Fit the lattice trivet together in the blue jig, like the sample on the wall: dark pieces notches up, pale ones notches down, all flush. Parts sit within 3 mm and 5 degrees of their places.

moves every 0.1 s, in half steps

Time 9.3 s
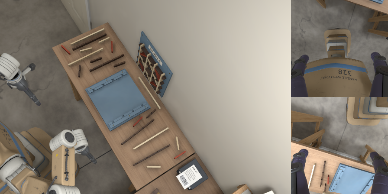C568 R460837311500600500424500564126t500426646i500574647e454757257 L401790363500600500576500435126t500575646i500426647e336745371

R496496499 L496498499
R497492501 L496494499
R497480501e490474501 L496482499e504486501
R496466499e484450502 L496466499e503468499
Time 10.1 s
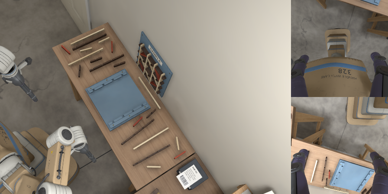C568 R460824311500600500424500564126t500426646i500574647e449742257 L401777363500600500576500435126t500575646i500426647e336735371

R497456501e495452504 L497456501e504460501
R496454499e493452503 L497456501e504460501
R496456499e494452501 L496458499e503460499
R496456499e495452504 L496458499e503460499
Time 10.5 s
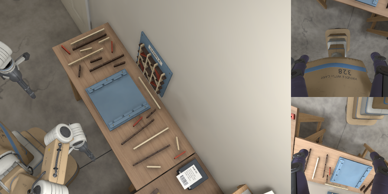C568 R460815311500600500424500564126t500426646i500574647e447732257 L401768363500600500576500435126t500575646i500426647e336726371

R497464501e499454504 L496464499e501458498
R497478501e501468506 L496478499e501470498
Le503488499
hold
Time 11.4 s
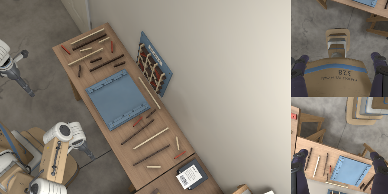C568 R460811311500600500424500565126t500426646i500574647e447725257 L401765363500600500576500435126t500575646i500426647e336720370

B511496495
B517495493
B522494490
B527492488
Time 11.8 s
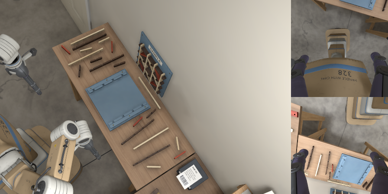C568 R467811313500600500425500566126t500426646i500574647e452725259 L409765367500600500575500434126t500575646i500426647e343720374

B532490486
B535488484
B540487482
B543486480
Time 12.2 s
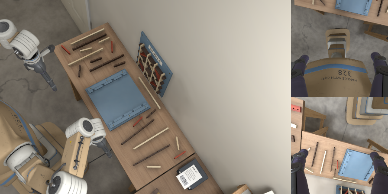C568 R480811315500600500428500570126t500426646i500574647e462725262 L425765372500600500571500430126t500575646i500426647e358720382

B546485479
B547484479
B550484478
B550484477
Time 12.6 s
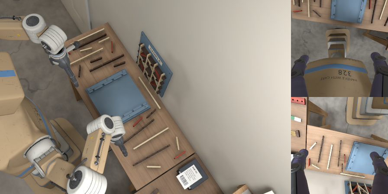C568 R497811318500600500433500574126t500426646i500574647e476725266 L446765378500600500567500426126t500575646i500426647e380720392

B549484478
B550483478
B549484478
B547485479
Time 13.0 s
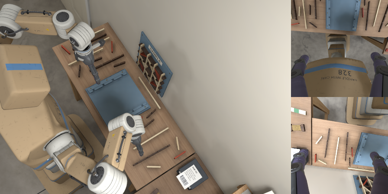C568 R515811319500600500438500578126t500426646i500574647e490725269 L468765382500600500562500422126t500575646i500426647e402720400

B544486480
B540487482
B537488483
B533489485
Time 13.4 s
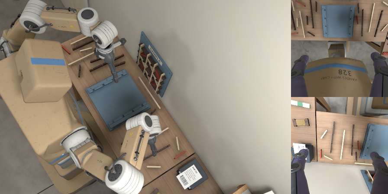C568 R529811319500600500442500581126t500426646i500574647e503725270 L486765385500600500558500419126t500575646i500426647e422719407

B529491487
B523493490
B518494492
B512496494
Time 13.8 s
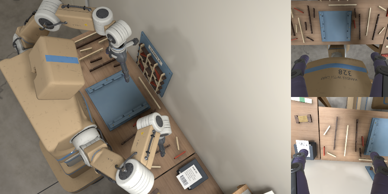C568 R538811319500600500444500583126t500426646i500574647e510725271 L496765386500600500556500417126t500575646i500426647e434719410

B507498497
hold
hold
hold
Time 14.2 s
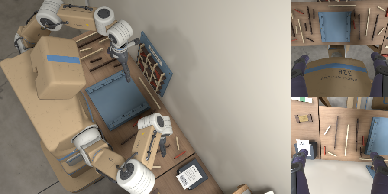C568 R538811319500600500444500583126t500426646i500574647e511725271 L497765386500600500555500417126t500575646i500426647e436719411

hold
hold
E507508
E526530
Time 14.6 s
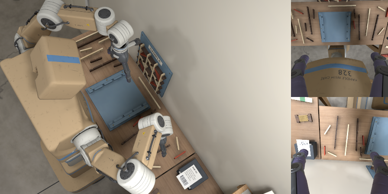C568 R539811319500600500444500583126t500426646i500574647e512725271 L497765386499600500555500417126t500575646i500426647e436720411

E549557
E564575
E560570
hold
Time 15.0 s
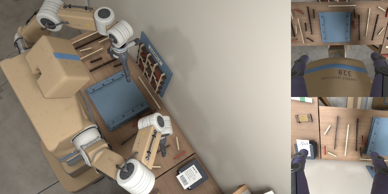C568 R539811319500600500444500583126t500426646i500574647e512725271 L497765386500600500555500417126t500575646i500426647e436720411

hold
hold
hold
hold
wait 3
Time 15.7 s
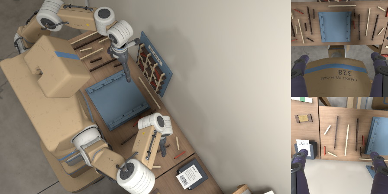C568 R539811319500600500444500583126t500426646i500574647e512725271 L497765386500600500555500417126t500575646i500426647e436720411

R499496497501502498500
R503496492503506499500
R507498483506512499500
R511500473511518498500e491518463
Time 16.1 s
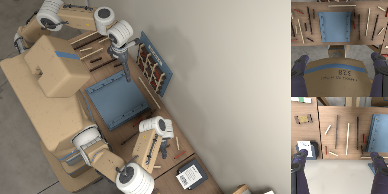C568 R540811317500600503449497586126t500426646i500574647e511727269 L497765386500600500555500417126t500575646i500426647e436720411

R515504467514522497500e487524451
R515508462516526498500e486534442
R515516459519528501500e488544439
R511524462522530503500e488556435
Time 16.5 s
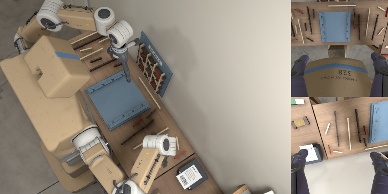C568 R544814309502599516466485593126t500426646i500574647e508734257 L497765386500600500555500417126t500575646i500426647e436720411

R507536468523530506500e492568432
R500548478523528508500
R493558493524524511500
R486564510523518516500e518598459
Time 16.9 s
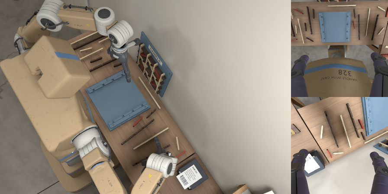C568 R544825306499594534486467593126t500426646i500574647e507750243 L497765386500600500555500417126t500575646i500426647e436720411

R478570529522512517500e528612468
R472572549521504519500e539612488
R465572568517496518500e552606508
R460566579512488515500e563594525
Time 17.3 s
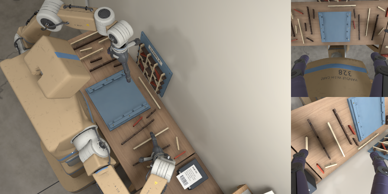C568 R539840318487588546493452588126t500426646i500574647e515772240 L497765386500600500555500417126t500575646i500426647e436720411

R453558584507482512500
R451548580500476507500e567560554
R450542575495470504500e570544568
R460534564491468496500e570516575
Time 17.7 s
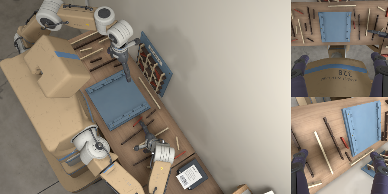C568 R529851334474587542479452585126t500426646i500574647e529786251 L497765386500600500555500417126t500575646i500426647e436719411

R467530546485468490500e563498578
R477526531481468485500e555486580
R488520518479470481500e548474580
R501518506477474477500e538464576
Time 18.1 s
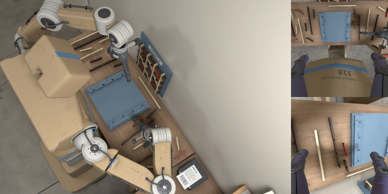C568 R526857339477594524455467583126t500426646i500574647e541783268 L497765386500600500555500417126t500575646i500426647e436720411

R512512496478478476500e528456567
R519506489478480476500e520454564
R524500485478484476500e516452556
R526496483481488478500e509458544
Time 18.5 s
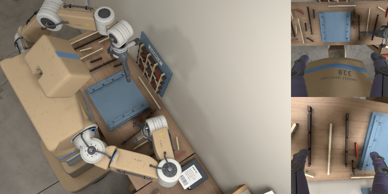C568 R532859336491599507441489580126t500426646i500574647e545774281 L497765386500600500555500417126t500575646i500426647e436719411

R524494485485490483500e504468534
R519492489490492486500e502474523
R512494493492496490500e503482514
hold
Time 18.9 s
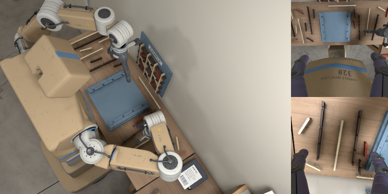C568 R536858334500600500437500577126t500426646i500574647e546768286 L497765386500600500555500417126t500575646i500426647e436720410

R498496499
hold
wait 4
R494496501
R493494503
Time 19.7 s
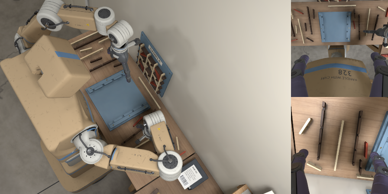C568 R536858334500600500437500578126t500426646i500574647e546768286 L497765386500600500555500417126t500575646i500426647e436720411

R494494501
hold
hold
R496500502t500505500i500494500 L498512506499500497500t500495500i500506500
R495502504t500512500i500488500e501494506 L503530514498502492500t500488500i500512500
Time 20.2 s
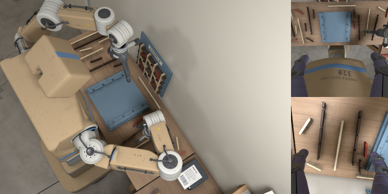C568 R535858334500600500437500578126t500427646i500572647e546768287 L497766386500600500555500417126t500573646i500428647e435719410

R494504506t500512500i500489500e501492510 L507552522498504489500t500488500i500512500
R494504506t500510499i500490499e499492512 L510570528497506483500t500490500i500511500
R494508506t500507500i500489500 L515584532494504479500t500493500i500511500e466488472
R493510507t500505500i500489500 L517594535494504477500t500495500i500511500e468486493
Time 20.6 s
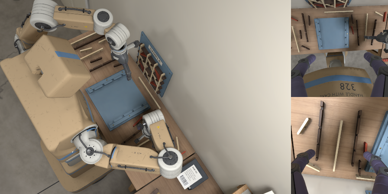C568 R535859335500600500437500577099t500441646i500557647e546766289 L500780391510599497552492415099t500559646i500443647e429717406

R492512509t500505500i500488500 L520600542497506476500t500495500i500511500e484490516
R492512512t500506500i500489500 L518598545499508476500t500494500i500511500e503496528
R492514512t500507500i500489500 L519600544499506476500t500493500i500511500e517504540
R491516511t500508500i500488500 L518602541499506473500t500492500i500511500e531512554
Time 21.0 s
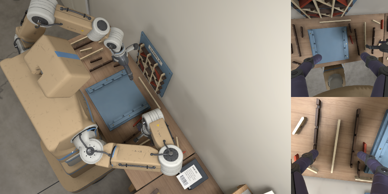C568 R534863337500600500437500578079t500448646i500544647e547768292 L506801400525597493547482413079t500552646i500456647e429716412

R489518512t500508500i500488500 L518602538499506473500t500492500i500512500e545522566
R491518513t500508500i500488500 L518600538499506476500t500492500i500512500e556534575
R488520514t500508500i500488500 L519602539499506476500t500492500i500512500e565550586
R489522517t500508500i500488500 L519602539499504476500t500492500i500506500e567566595
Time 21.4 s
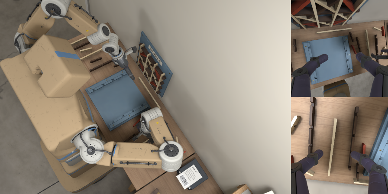C568 R533867339500600500437500578055t500459646i500530647e548771296 L511822407540591490539473412055t500542646i500470647e439722427

R489524517t500512500i500487500e504528519 L518604541499504476500t500489500i500505500e565584601
R489524517t500512500i500489500 L518602541499506476500t500488500e558602604
R488522514t500512500i500494500 L519602539499506476500t500497499i500506499e548622609
R487522516t500513500i500496500 L521604538498504474500t500490497i500517495e534642611
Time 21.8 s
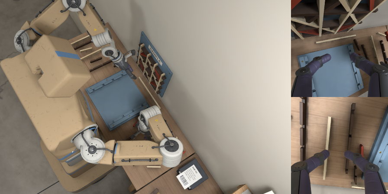C568 R531873343500600500437500577028t500473646i500517647e549776301 L516844416554583487530467411038t500530646i500475647e451742449

R488520514 L521602538498504474500t500496499i500504499e514654605
R490520515t500506498i500488496 L519604539501504474500t500490498i500509497e491664600
R490518515t500504500i500499500 L518602541499504476500t500500501i500491502e475668582
R489518512t500506498i500492497 L517602540499504476500
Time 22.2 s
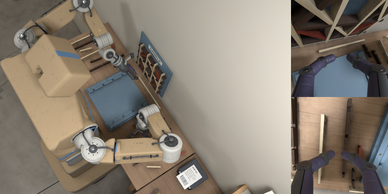C568 R529877346500600500437500578011t500483645i500510645e549780305 L521865423567573484521461410022t500522644i500484644e450773468

R491516511t500502501i500505502 L516590537501502477500e453650541
R493514507i500504501 L513578530502502479500e447636529
R493512507 L508558527500502486500e457602514
R493512507 L508536517499502490500
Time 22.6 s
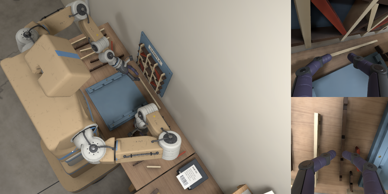C568 R528881348500600500437500577013t500485646i500514646e548782308 L524881429575564483515460410033t500525646i500476646e442798473

R496510507 L503518509500500493500
R496508507
R494506506
R495506504
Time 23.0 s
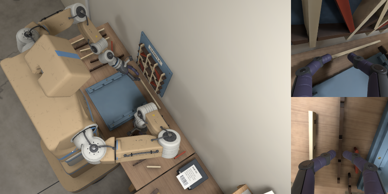C568 R527883349500600500437500577013t500485646i500515647e548784310 L525883430577562483513459410033t500525646i500476646e441802473

R496504502
R497502501
hold
hold
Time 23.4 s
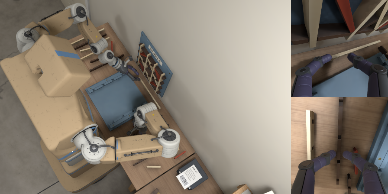C568 R527884350500600500437500577013t500485646i500515647e548785311 L525883431577562483513459410033t500525646i500476646e441802473

hold
hold
hold
L497496498
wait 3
R498498499 L501508498499500502500
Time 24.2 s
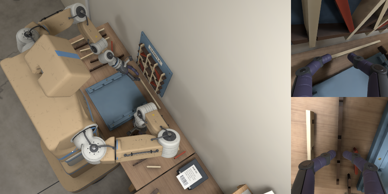C568 R527884350500600500437500577013t500485646i500515647e548785311 L525883430577562483513459410033t500525646i500476646e441802473

L501518498
L501522498
L499518497
L501510496
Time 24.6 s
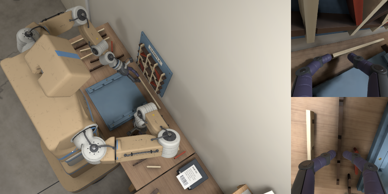C568 R527884350500600500437500577013t500485646i500515647e548785311 L526888430576562483514459410033t500525646i500476646e442805471

L502502494
L503500488
L506498484
L510498478
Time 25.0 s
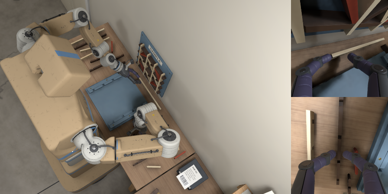C568 R527884350500600500437500577013t500485646i500515647e548785311 L527888428576562483514459410033t500525646i500475646e443806470

L515496474
L519496467
L522496464
L523498458
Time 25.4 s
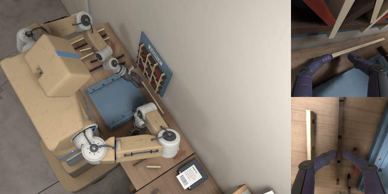C568 R527884350500600500437500577013t500485646i500515647e548785311 L532888421576562483514459410033t500525646i500475646e447807466

L523496458
L522498459
L523496458
L523496458
